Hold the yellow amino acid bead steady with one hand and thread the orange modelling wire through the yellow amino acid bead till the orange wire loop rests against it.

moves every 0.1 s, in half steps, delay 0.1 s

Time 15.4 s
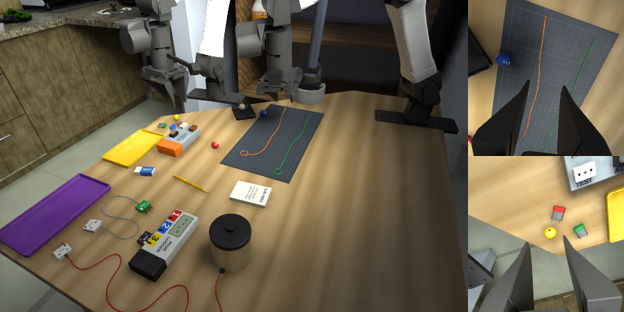C537 R459587433499600501443500418042 L529584429502600506593500464040

hold
R500502500500500500490 L498504498500500498492
R494512499498498498500 L491512492
R488522500497496495500 L485524483
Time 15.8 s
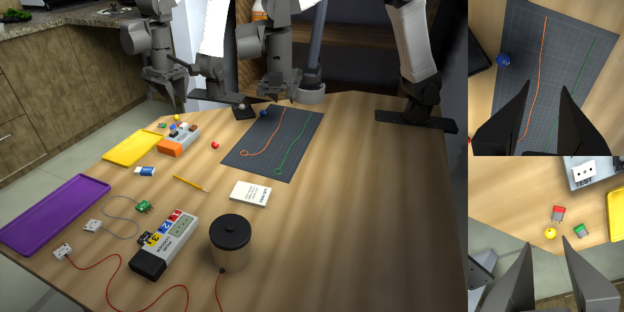C537 R459588433499600501443500418032 L529584429502600506594500465038

R483532503497494495500 L479536471
R485536503 L477544463
R489534502498498498500 L478546465
R496528499 L483546474
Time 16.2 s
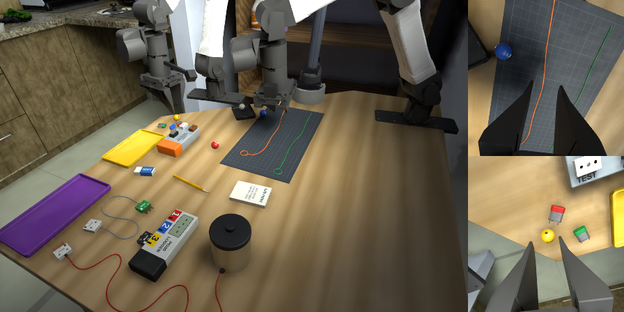C537 R457593433501600500445500417032 L526590424503600506594500465032

R500522500 L491540486
R500518500 L495534493
L498526498
L500520498
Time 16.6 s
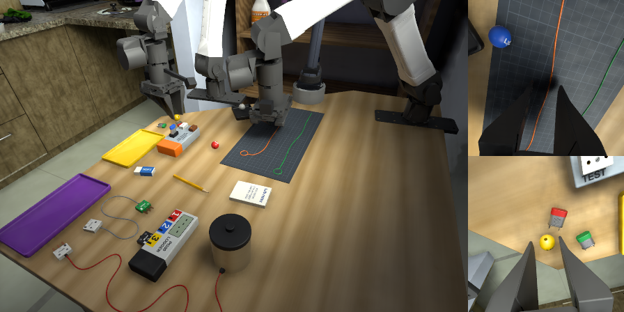C537 R456597434502600500445500416032 L524598421503600506594500465032

L503518496
hold
hold
R500504498 L506506491
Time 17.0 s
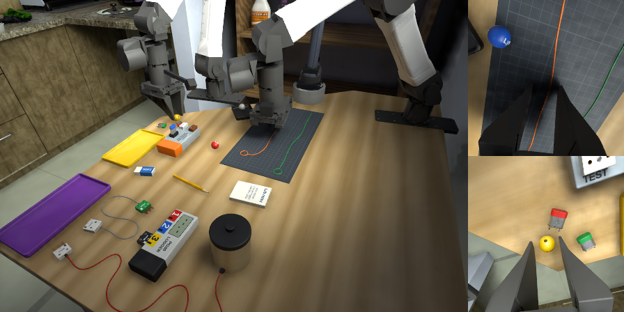C537 R456598433501600500445500416032 L524598421502600508594501465032

R501506496 L509500487
L507506487
L506514489496502499500
hold
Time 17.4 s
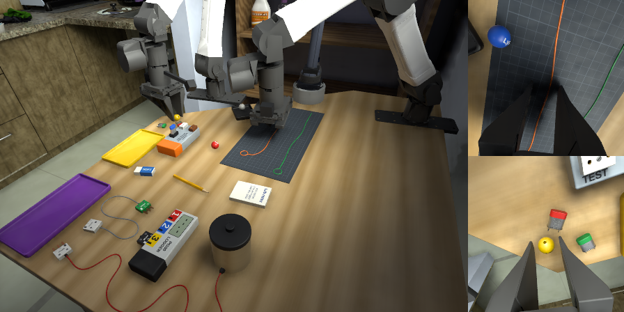C537 R456598433501600499445500416032 L524598420501600509594502465032

R500500498498500500482 L506514491495502497468
hold
L511512488
hold
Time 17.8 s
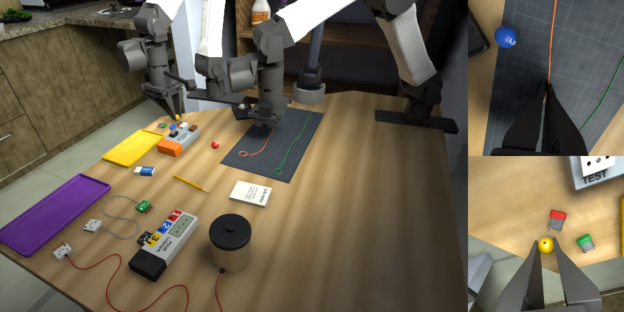C537 R456598433502600499445500416019 L523598421499600510593504465000

R500494500 L517506487
R500480500500500500494 L519494487
R502460500 L521476488
R504442501 L520454492
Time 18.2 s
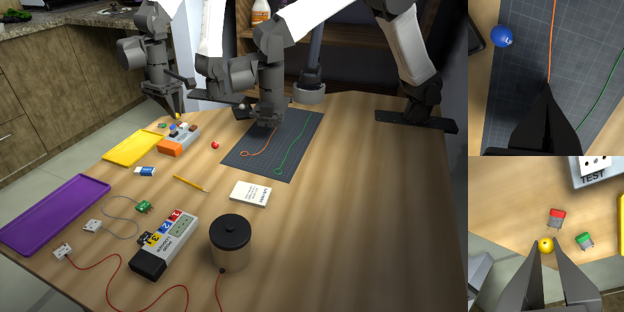C537 R456596433501600499445500416019 L524598420501600509594502465000

R513432498 L519438496
R522432492 L519432496
R529438489 L519432496
R529450489 L519434498498500500500
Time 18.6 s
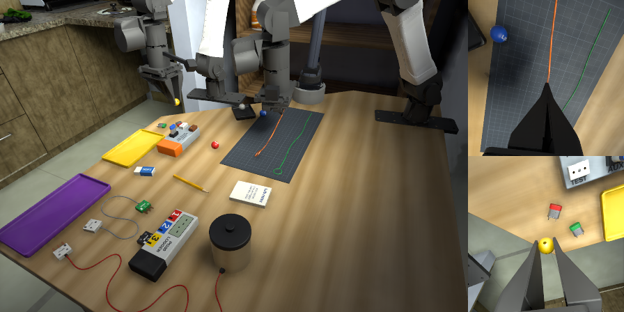C537 R459584432501600499445500416019 L527586420502600507593501464000

R522468494 L519440498
R511484496 L515448497
L509464498
R500498500
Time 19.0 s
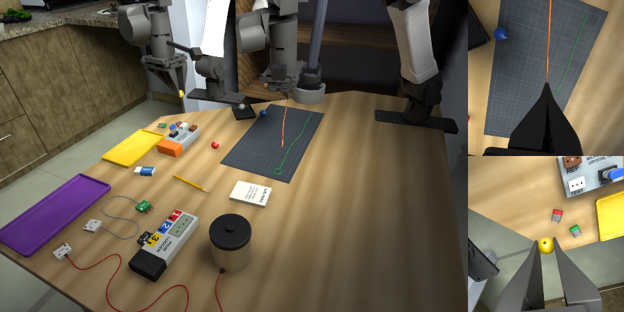C537 R462579431502600499445500416019 L530576420502600507593500464000

hold
hold
L500496498
hold
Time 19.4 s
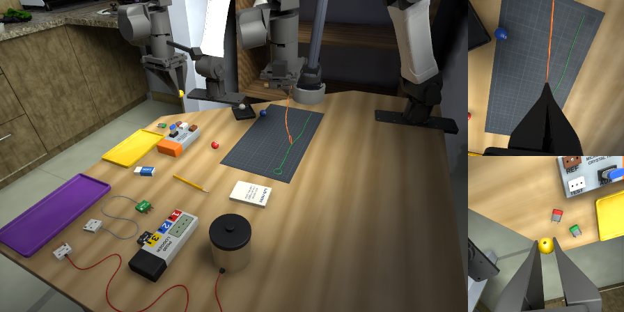C537 R462579431502600499445500416019 L530575420502600507593500464000

L501498496
hold
hold
hold
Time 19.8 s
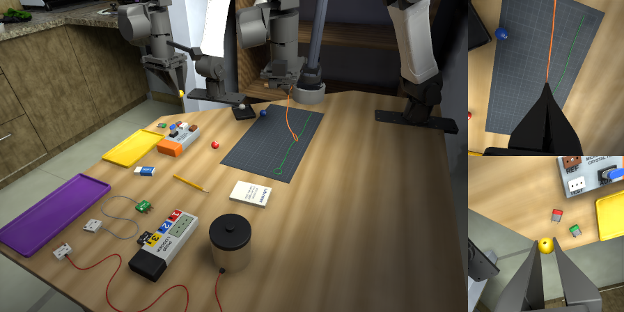C537 R462579431502600499445500416019 L530574420502600507593500464000

hold
hold
hold
hold
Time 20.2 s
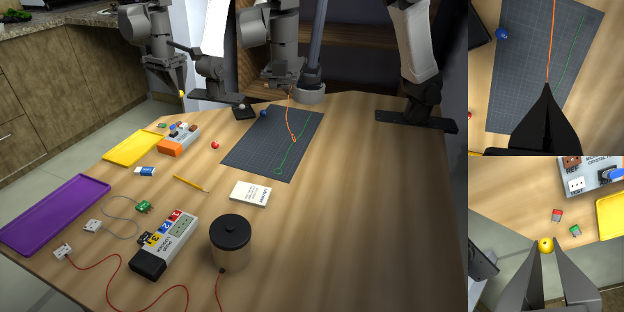C537 R462579431502600499445500416019 L530574420502600507593500464000

hold
hold
hold
hold
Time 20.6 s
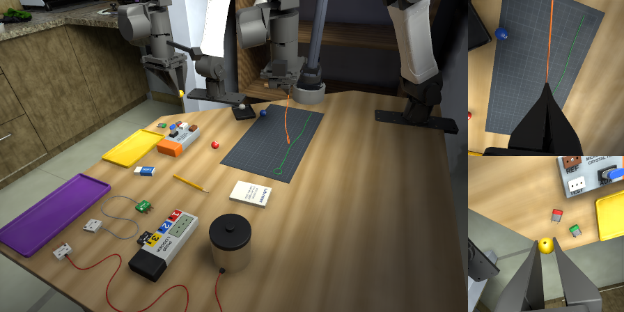C537 R462579431502600499445500416019 L530574420502600507593500464000

hold
hold
R501496496498492502500 L503498495494506501500
R504492493497482504500 L506496491488512500500
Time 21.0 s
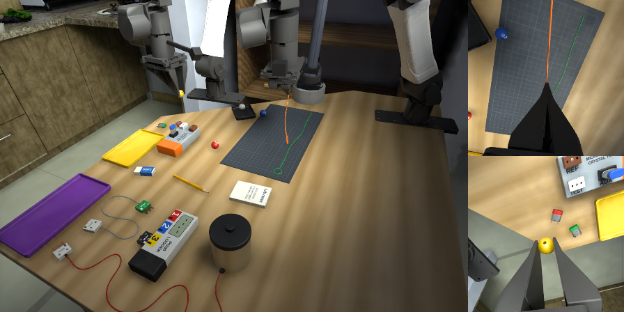C537 R462579431502600499446500416019 L530574420502600507593500464000

R507488487495470505500 L507496485484520501500
R510486482493462507500 L507496483479526502500
R510482480490460508500 L508496481477528502500
R508478479490458508500 L508494481477528502500
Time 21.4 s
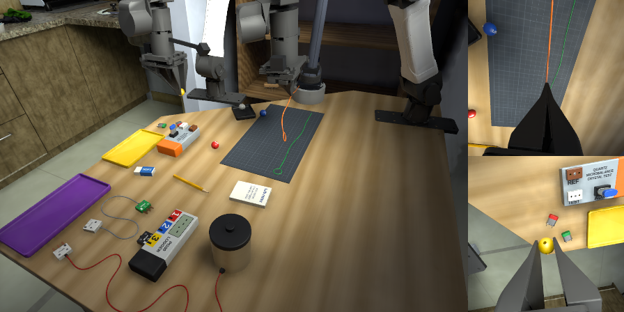C537 R464576428499600495463495407019 L531574417502600495588496452000

R510478480491458506500 L507494483477530502500
R510478480491458506500 L507494483477530504500
R512478480491458506500 L507494483477530504500
R513478478490458508500 L507492483477528504500
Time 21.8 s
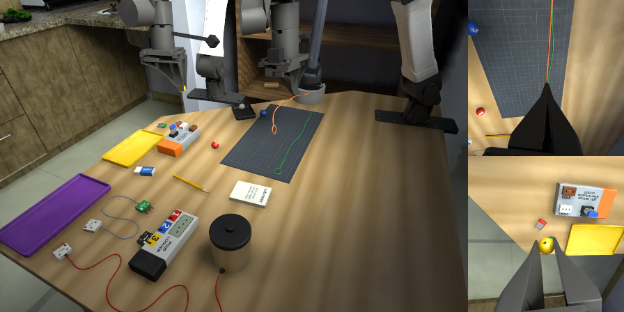C537 R465572425497599488490488401019 L533573414498598481577489438000

R513478478490458508500 L505492483475528501500
R510478480491458506500 L505492485475528501500
R510478480491458506500 L504492482477530502500
R511480478490458508500 L504494482477530504500
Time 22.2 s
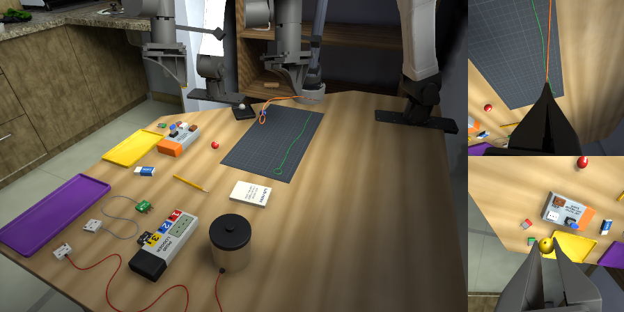C537 R468568421496598481518482403019 L534571411493594467565479427000

R511480478490458508500 L504494482477530504500
R513480478491458506500 L506494481477528504500
R513480478491458506500 L505494483477528502500
R513480478491458506500 L505494483475530501500
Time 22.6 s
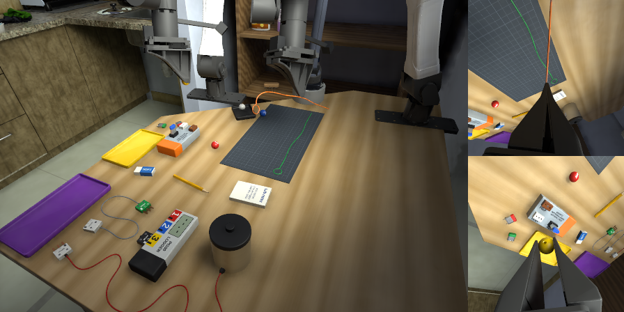C537 R470564417498597475544478413019 L535570408484588456551469420000

R512480480490458508500 L505494483475530501500
R512478480490458508500 L507494485477530504500
R514478480490458508500 L505494485477528504500
R515478478491458506500 L505494485477528504500
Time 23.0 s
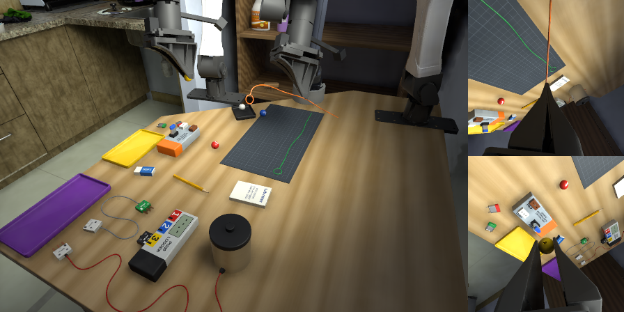C537 R472561413500595469567476430019 L537569405473580447535457417000

R514478480491458506500 L505492487477528502500
R514480480493458507500 L505492485477530502500
R514480480493458507500 L503492484475530503500
R514480480491458506500 L503492484475530503500
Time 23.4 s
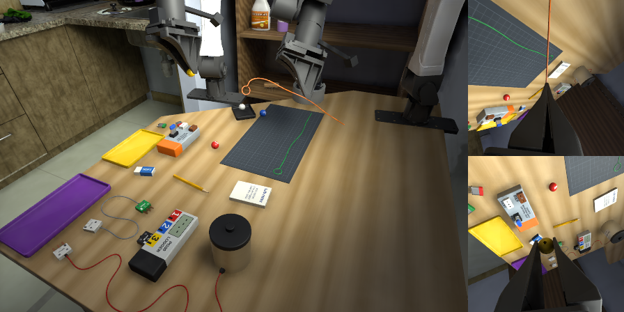C537 R475557410505593464585477452019 L538568402462572441521445419000

R514478480491458506500 L501492486477528502500
R514480480490458508500 L497492485477528502500
R514480480490458508500 L488492487475526501500
R512480482493458507500 L480492490473526501500
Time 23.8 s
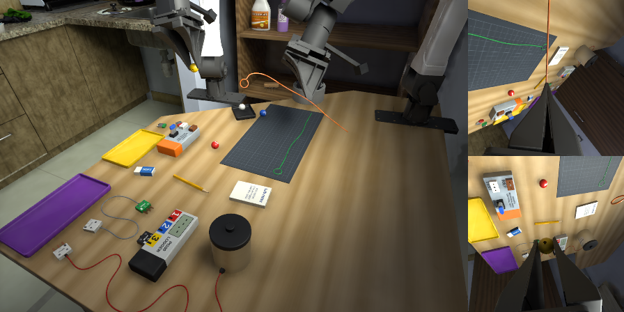C537 R477553406511591461595479478019 L538567400450562439507433426000

R512480480493456507500 L463494493469524500500
R514482480491456506500 L444494495467520500500
R518486479491458506500 L425492499468514498500
R525490475491458506500 L409492504468510496500
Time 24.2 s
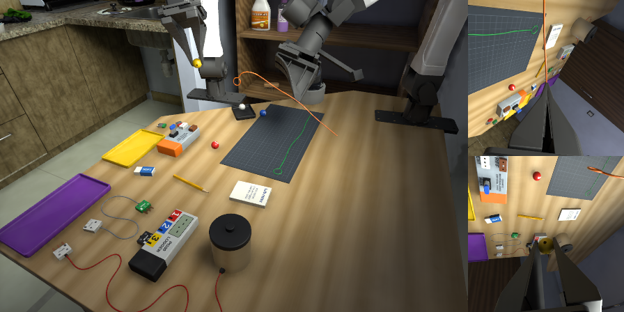C537 R479549402518590460598483507019 L530566398442550436497420440000

R536498462490458508500 L401490507466510495500
R549508449490460508500 L397490506466508497500
R562526435491464506500 L395494505466508497500
R572542425491468506500 L397498506466508495500
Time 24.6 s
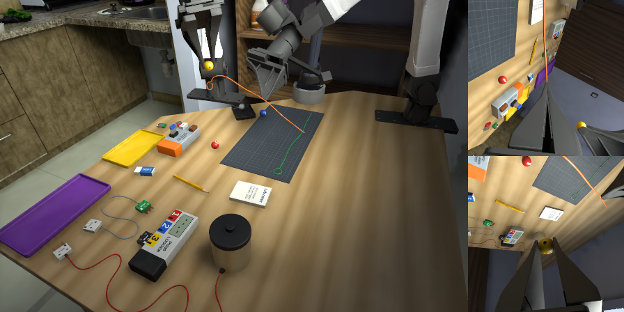C537 R487550395525588460594489533019 L512564399439537430491409459000

R575548419491472504500 L399498504466508495500
R578546418491474504500 L404494503466508495500
R578548418491474504500 L410492500466510495500
R575550421491474506500 L426494493466508495500
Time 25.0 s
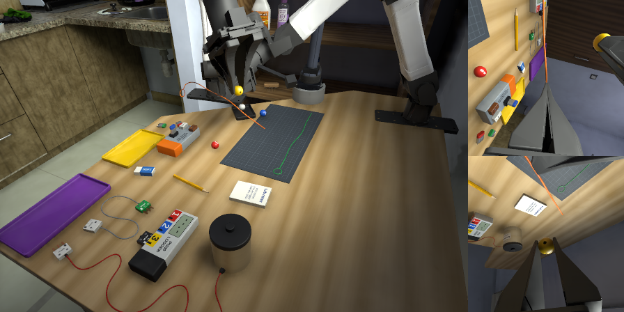C537 R501558380530587460586494550019 L493563400436523427487403481000

R564544435493478505500 L460496488470508496500
R548530453495482503500 L491498484476506497500
R528518473 L504498489
hold
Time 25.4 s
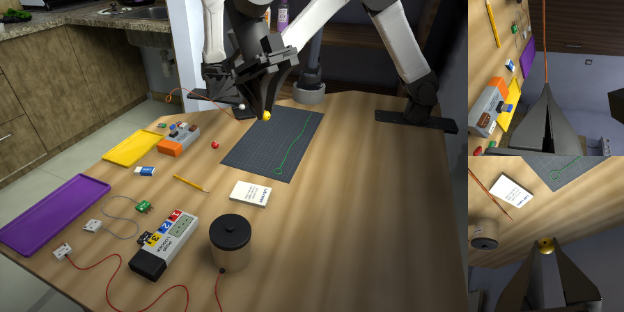C537 R512565369533586461579498562019 L486562398432511427484401499000

L500504498498500500500
hold
R501500496
L500500500
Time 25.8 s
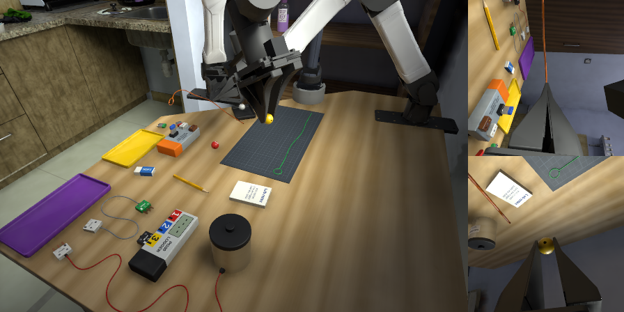C537 R513566368533586461578498562019 L487562397432510427484401501000

hold
hold
hold
L506496501
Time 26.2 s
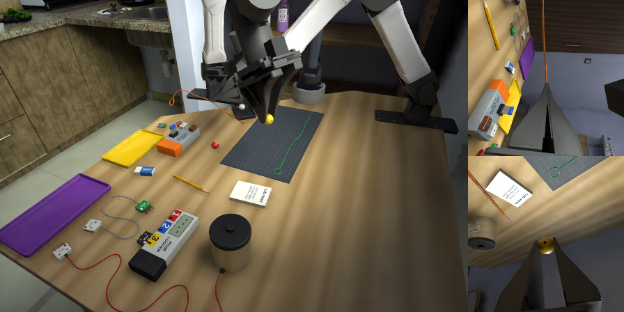C537 R513566368533586461578498562019 L487562397432510427484401501000

L511490504
L520484504
L524480505
L527478507
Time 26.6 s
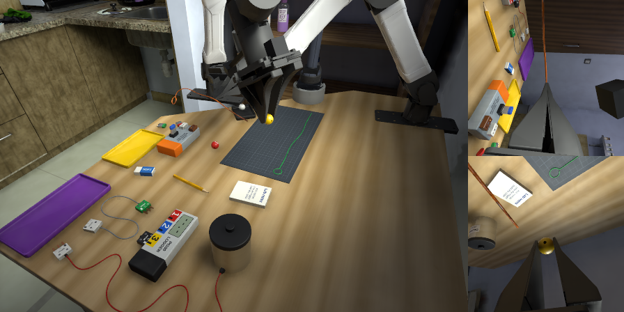C537 R513566368533586461578498562019 L489561398432510427484401501000

L527478509
L523480509
L519486506
L515494497
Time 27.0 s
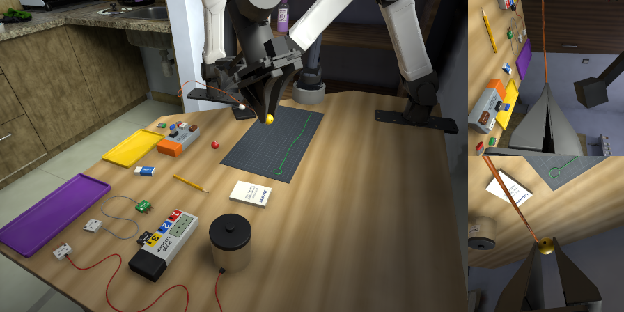C537 R513566368533586461578498562019 L493557400432510427484401501000

L510504490
hold
hold
L500498498
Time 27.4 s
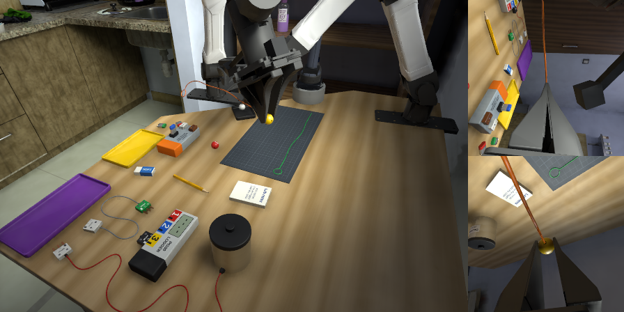C537 R513566368533586461578498562019 L495558399432510427484401501000

hold
hold
hold
L501500494
L504502491
